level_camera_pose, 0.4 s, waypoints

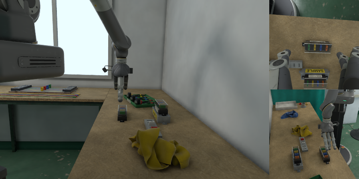R -74 195 964, 0 100 3, -7 -3 100, 152, tips 0 -91 176, 30 122 159, 0 89 178, -30 124 157. Base. Camera 338, 1 17 99, 100 -3 0
R482549491500600503493497600152t500500500i500500500m500500500r500500500 B500500500

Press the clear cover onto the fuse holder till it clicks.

R481546489499600503493497600152t500499500i500502498m500501500
